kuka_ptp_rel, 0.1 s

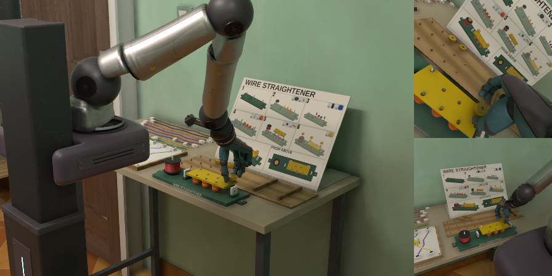R joints 57 63 44 124 22 -27 -73, 466 -58 54, 0 0 -100, 99 14 0, 39, tips 15 20 124, 23 74 125, 6 73 125, -10 40 66, -22 39 59. Torso joints 767. Base. Camera -634 -1068 632, 67 68 -30, 71 -70 0

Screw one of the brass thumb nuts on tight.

PTP_REL {A1 0.00, A2 0.72, A3 0.02, A4 -4.14, A5 -5.32, A6 10.77, A7 -4.63}
GRIP(38.2)
